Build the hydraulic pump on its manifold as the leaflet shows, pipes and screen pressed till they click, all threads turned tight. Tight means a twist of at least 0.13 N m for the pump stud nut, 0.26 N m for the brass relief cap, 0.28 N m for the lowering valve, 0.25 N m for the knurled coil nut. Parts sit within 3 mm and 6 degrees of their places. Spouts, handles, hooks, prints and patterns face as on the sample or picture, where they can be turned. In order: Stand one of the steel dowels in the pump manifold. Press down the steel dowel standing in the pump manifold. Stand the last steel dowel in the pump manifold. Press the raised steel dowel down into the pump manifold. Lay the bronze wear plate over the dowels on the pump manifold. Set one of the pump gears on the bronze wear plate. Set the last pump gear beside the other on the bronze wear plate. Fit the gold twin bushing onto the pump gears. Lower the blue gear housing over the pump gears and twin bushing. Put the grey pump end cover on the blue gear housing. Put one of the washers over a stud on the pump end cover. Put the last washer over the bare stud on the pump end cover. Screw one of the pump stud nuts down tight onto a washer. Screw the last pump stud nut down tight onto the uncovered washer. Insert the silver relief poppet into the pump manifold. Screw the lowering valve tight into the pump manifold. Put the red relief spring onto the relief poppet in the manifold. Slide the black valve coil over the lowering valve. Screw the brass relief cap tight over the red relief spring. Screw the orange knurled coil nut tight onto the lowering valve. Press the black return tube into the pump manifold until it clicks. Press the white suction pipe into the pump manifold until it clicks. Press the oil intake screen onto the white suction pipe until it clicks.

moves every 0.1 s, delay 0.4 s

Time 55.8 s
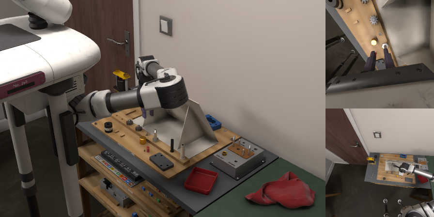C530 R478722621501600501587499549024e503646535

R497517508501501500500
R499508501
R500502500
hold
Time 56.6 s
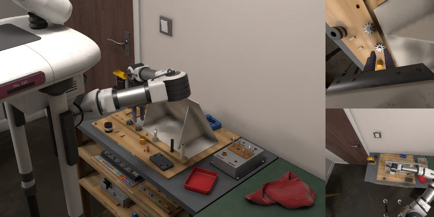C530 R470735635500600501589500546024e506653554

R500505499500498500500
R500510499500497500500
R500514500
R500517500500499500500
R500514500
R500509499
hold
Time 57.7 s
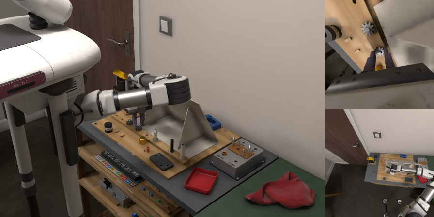C530 R470743634500600501587500549024e507658555

hold
hold
hold
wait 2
R500494501
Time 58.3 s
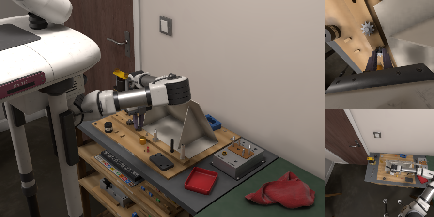C530 R470743634500600501587500549010e507658555

R500487500
R502482496
R504478490
R510473480
R515470471500501500500
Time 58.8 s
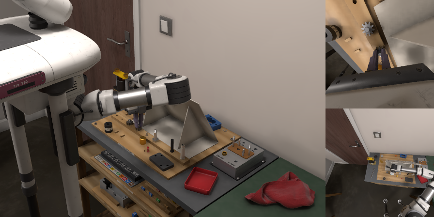C530 R470741634500600501587500549010e506656555

R519469466500502500500
R522469465499503500500
R526471464499504500500
R528473464499504500500
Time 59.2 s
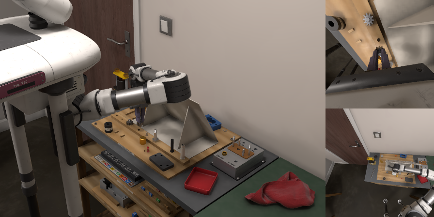C530 R474729626500600502588499548010e505649543

R531476465500504500500
R534480466500503500500
R538484467500503500500
R540487469499504500500
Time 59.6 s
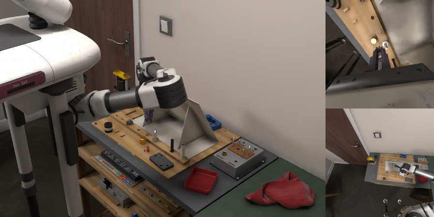C530 R485716610500600501590499543010e499643521

R543490471499504500500
R545493473500504500500
R547497476500504500500
R548500479500503499500
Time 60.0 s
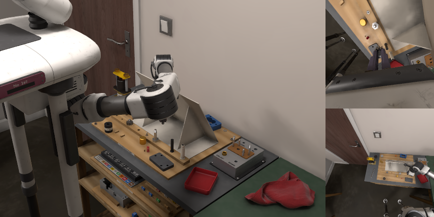C530 R502709595500600501592499538010e491642505

R549502483500503499500
R551505487499504499500
R551508492499504500500
R551510497500504500500
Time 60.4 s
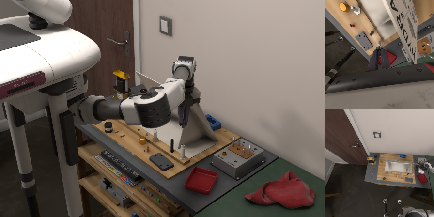C530 R522707584500600501594500533010e488645499

R551513502500503499500
R550516506500503499500
R548520510500504499500
R544525513500504499500
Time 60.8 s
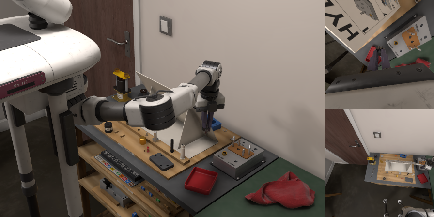C530 R544710579499600500596501528010e493649504

R536529513500503499500
R527530511500503498500
R515525508
R506517504500501499500
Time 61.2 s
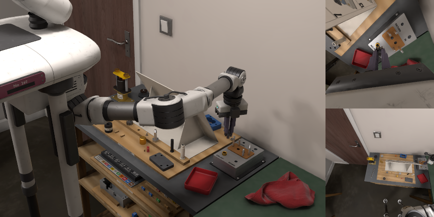C530 R565719582499600500597501522010e501656518

R502508502
hold
hold
R499500501
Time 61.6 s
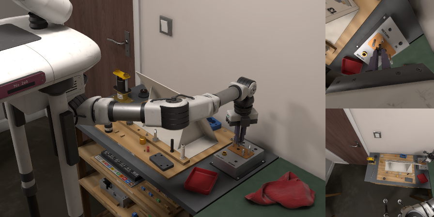C530 R572730585500600500598500519010e504663525

hold
hold
hold
R500500500
R500502501
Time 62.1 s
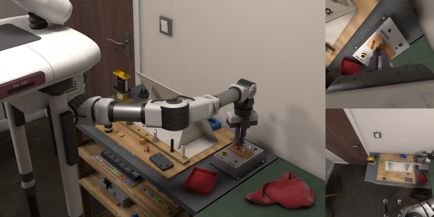C530 R572731585500600500598500519010e504663525

R500505501
R500506500
R500505500
R500505500
R500505500
R500505500
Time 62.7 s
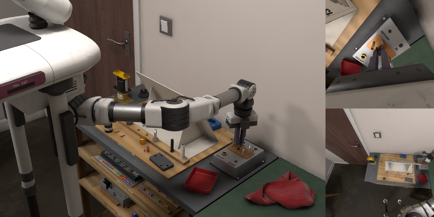C530 R572732586500600500598500519010e505664526

R500505500
R500504500
R500503500
hold
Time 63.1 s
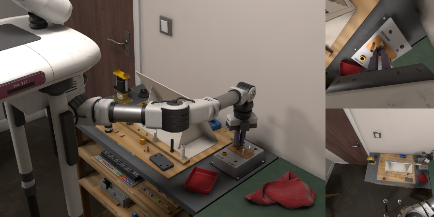C530 R572735585500600500598500519010e505665526

hold
R500501500500500500510
R500501500500500500506
hold
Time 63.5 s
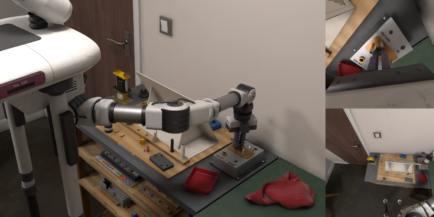C530 R572736585500600500598500519010e505666526

hold
hold
hold
hold
hold
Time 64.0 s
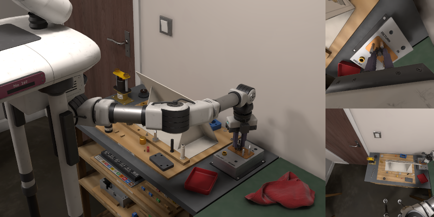C530 R572736585500600500598500519020e505666526

hold
R500492500
R499481500500500500507
R493467502
R485457505
R478453507500499500500
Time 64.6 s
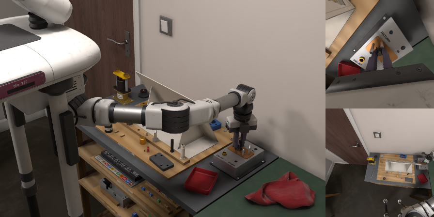C530 R572735586500600500598500519016e505666526

R473454509
R468457510500499501500
R465459512500499501500
R464461512
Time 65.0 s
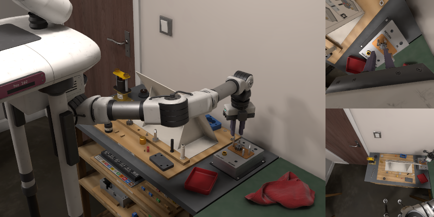C530 R567718588501600500598499520023e503656523

R462463513500499500500
R459467514
R457470515500499501500
R455474516500499501500
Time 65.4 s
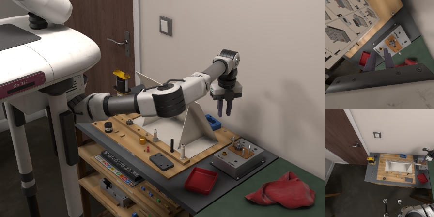C530 R552699593501600500598499521023e499645519

R453479517500499501500e498495501
R451487518500499501500e503505503
R450495520500499501500e503502505
R450505520500499501500
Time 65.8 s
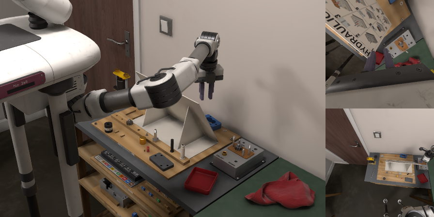C530 R533686599501600501597499523023e495636517

R450513520500498500500
R453520519e509510513
R456524519e514521517
R458529519500499501500e512516520
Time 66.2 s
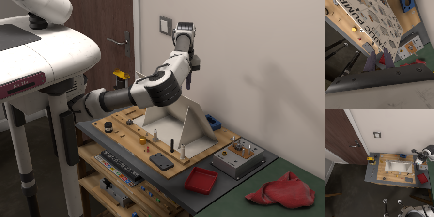C530 R512683608500600501597499524023e495636519

R459532519
R461534520501499501500
R463535521501499501500
R464535522500499500500
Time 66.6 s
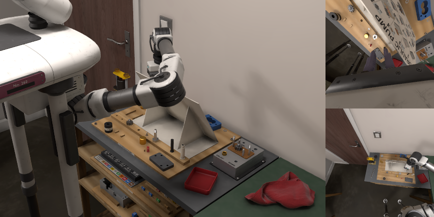C530 R492693617501600500597499526023e500641527

R464533524500498500500
R465528530
R468523535
R476521535
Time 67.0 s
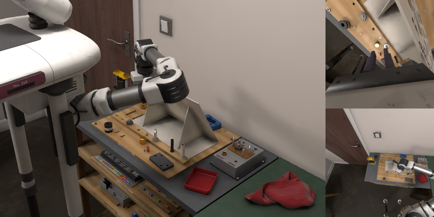C530 R475709626500600500596500527023e503644540

R485521531501499500500
R492529521
R497535512
R500530505
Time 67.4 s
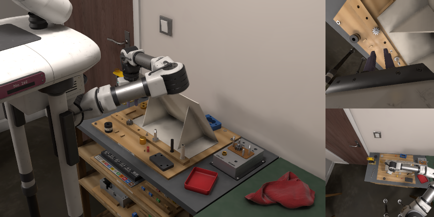C530 R461720641500600500596500529023e504648561

R500519501
R500509500500500500500
hold
hold
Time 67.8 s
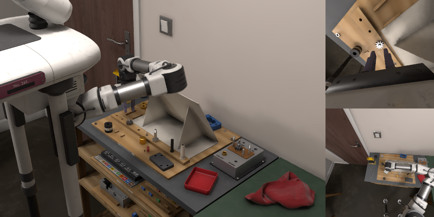C530 R459733647500600501596500530023e504655570

hold
hold
hold
hold
R500504499
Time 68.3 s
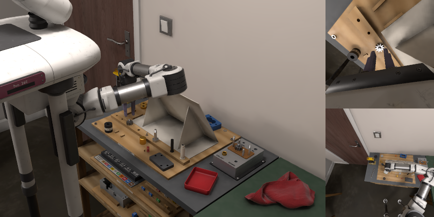C530 R459736647500600501596500530023e504656570

R500510499500501500500
R500515500
R500516500
R500513500
R500508500
R500504499
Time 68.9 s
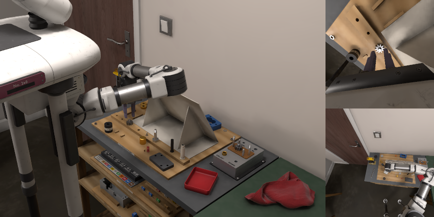C530 R459739647500600501596500529023e504658571

hold
R500500500
R500500501500500500477
hold
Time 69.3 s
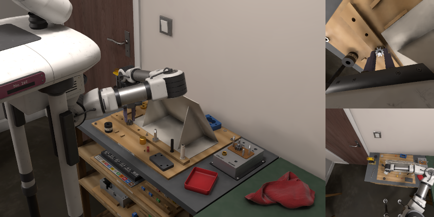C530 R459743647500600501596500529023e504660571

hold
hold
hold
hold
hold
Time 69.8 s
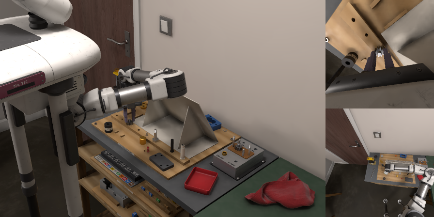C530 R459744647500600501596500529011e504660572

hold
R500493500
R500486499
R499476495e501490491
R499470490
R502471476
R504476462
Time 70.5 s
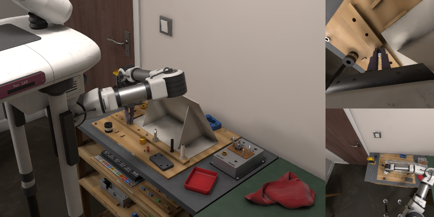C530 R459741647500600501596500529010e504658571

R510481454500501500500
R515485452
R521486453499501501500
R526485456499501501500
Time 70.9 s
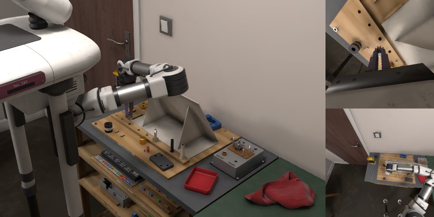C530 R460728637500600501596500529010e505651559

R531484460
R535482464500501500500
R539481468
R541480471499501499500
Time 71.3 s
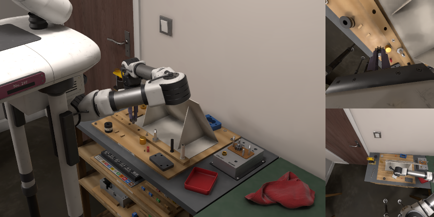C530 R469722616499600501596500527010e503647533

R542480473499501499500
R543481475
R545482477500501500500
R547483479500502500500
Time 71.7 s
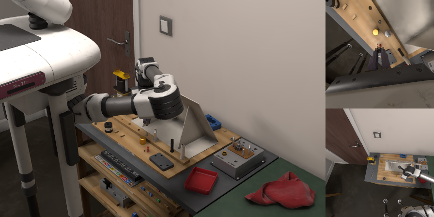C530 R485713601500600501597500526010e496646511

R547485481
R548487482
R550490483500501499500
R551493485
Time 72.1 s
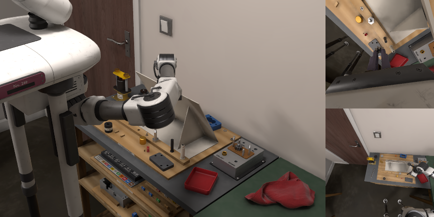C530 R505705590500600501597500524010e490646501

R552498488499501499500
R552503490
R551511493500501500500
R551517495
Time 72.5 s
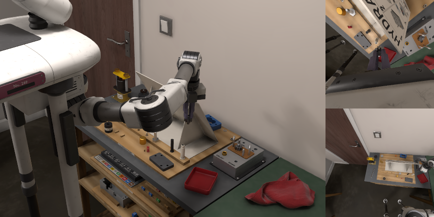C530 R527701583500600501597500523010e489647499

R549523498500501499500
R546528501
R543533504500501499500
R539536505500501499500
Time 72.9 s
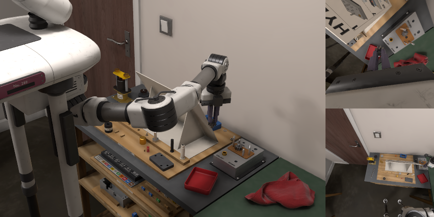C530 R549705578499600501598501522010e495651506

R534536506
R528534507500501499500
R519526506
R510517504
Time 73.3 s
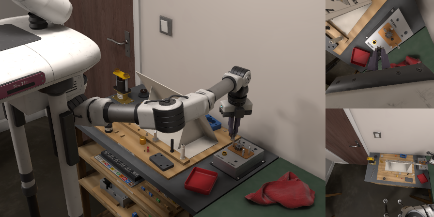C530 R568719578499600500598501520010e501660517

R504508503
hold
hold
hold
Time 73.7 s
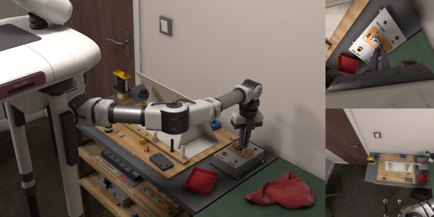C530 R576730580500600500598500519010e505666525

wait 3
R500501500
R500503500500501500500
R500504500500502500500
R500505500
R500505500
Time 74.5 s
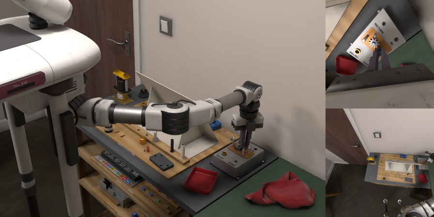C530 R577731580500600500598500519010e505667526

R500505500
R500505500
R500505500
R500505500
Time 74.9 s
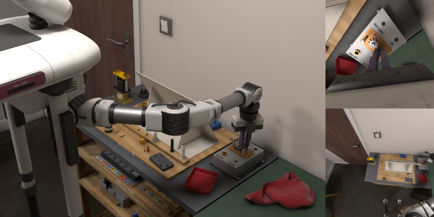C530 R577733580500600500598500517010e505668526

R500504500
R500503500
hold
hold
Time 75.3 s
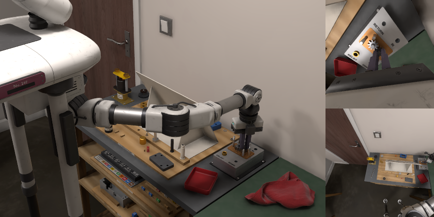C530 R577735580500600500598500518010e505669526

R500501500500500500510
R500501500500500500506
hold
hold
hold
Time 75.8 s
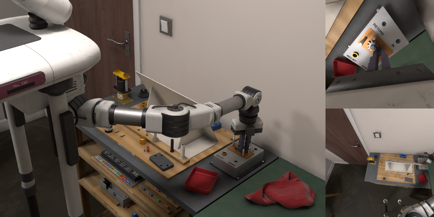C530 R577736580500600500598500518010e505669526

hold
hold
hold
R500492500
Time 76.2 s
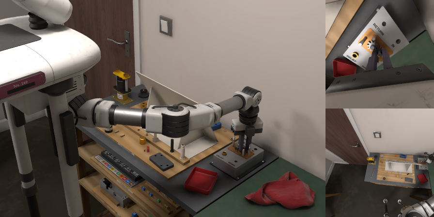C530 R577736580500600500598500518016e505670526

R498483500500500500528
R493471503
R486463508
R478461515
R473461520500501500500
R469464523
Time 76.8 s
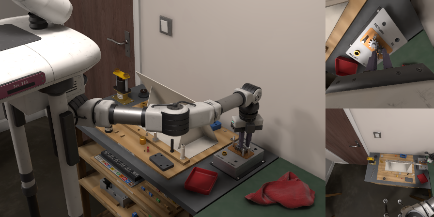C530 R575729581500600500598500517016e504666524

R467467526500501501500
R466471529500502501500
R465474532
R465477533500501500500
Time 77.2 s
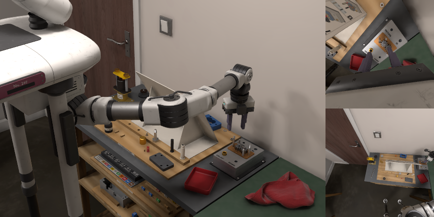C530 R564712589501600500599499517044e503656522

R465479534500502500500
R464482536
R464485537500501501500
R464488538500502501500
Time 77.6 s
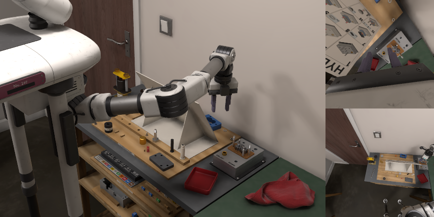C530 R549700603501600500599499514044e502649526

R464489539
R465491539500501500500
R464493540500501500500
R465496540500502500500
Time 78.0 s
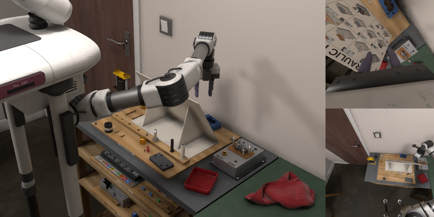C530 R534693619500600500599500512044e502644535

R465498540
R465501540501501500500
R465504540501502500500
R465508540
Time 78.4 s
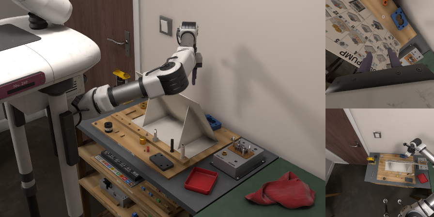C530 R518690637500600500600500509044e502640548

R466512540500501501500
R468516539500501501500
R469521538500502500500
R471526536
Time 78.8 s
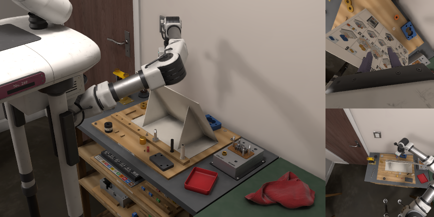C530 R503692655500600500600500507044e501640564

R473531534501501500500
R476536531501502500500
R478538529
R480541527500501500500
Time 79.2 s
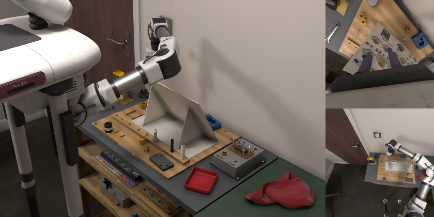C530 R489701672500600500600500505044e497644582

R482543525500501500500
R485542521
R489538516
R493528510
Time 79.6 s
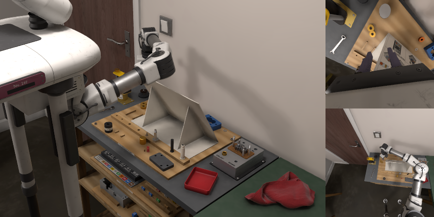C530 R479718685500600500600500503044e493653596

R496518506
R499508503
hold
hold
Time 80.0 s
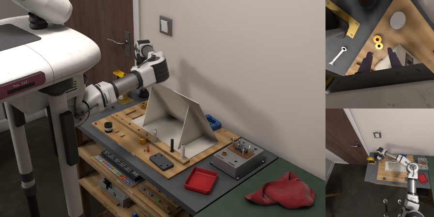C530 R474734692500600500600500502044e489662604

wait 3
R499500499e497485501
Re493474504
R500500500e490472505
Re489474505
